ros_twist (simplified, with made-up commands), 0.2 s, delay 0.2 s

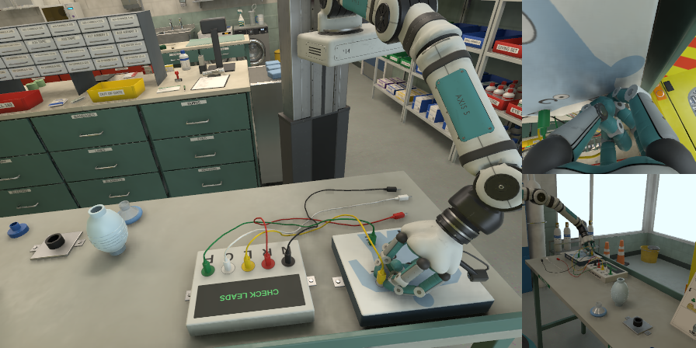R 688 -320 890, -19 -60 -77, 1 -79 61, 23, tips 0 32 90, 5 1 139, -3 -11 125, 8 -14 107, -18 -1 144. Base. Camera 933 -630 1381, -79 27 -54, 38 92 -10

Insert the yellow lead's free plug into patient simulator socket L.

twist: {linear: {x: -0.002, y: -0.001, z: 0.002}, angular: {x: 0.00, y: 0.00, z: 0.00}}
gripper: {position: 0.029}
thumb: {thumb_x: 0.000, thumb_y: 0.000, thumb_z: 0.000}
index: {index_x: 0.058, index_y: -0.015, index_z: 0.021}
middle: {middle_x: 0.000, middle_y: 0.000, middle_z: 0.000}
ring: {ring_x: 0.000, ring_y: 0.000, ring_z: 0.000}
little: {little_x: -0.064, little_y: -0.003, little_z: 0.013}
cmd_vel: {linear: {x: 0.000, y: 0.000}, angular: {z: 0.00}}
